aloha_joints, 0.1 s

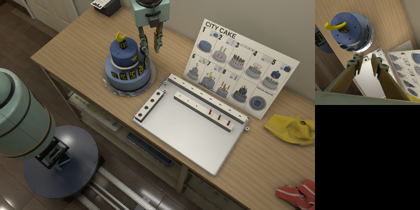R joints 37 29 118 2 34 -92, 548 -388 264, 0 2 -100, 80 -60 -1, 30. Torso joints 220. Base. Camera 18 -824 1044, 37 30 -88, 58 -81 -3
[0.650, 0.513, 2.053, 0.027, 0.589, -1.604, 0.17, 0.220, 0.000, 0.000, 0.000]

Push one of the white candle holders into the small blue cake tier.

[0.678, 0.609, 2.039, 0.006, 0.491, -1.484, 0.17, 0.220, 0.000, 0.000, 0.000]
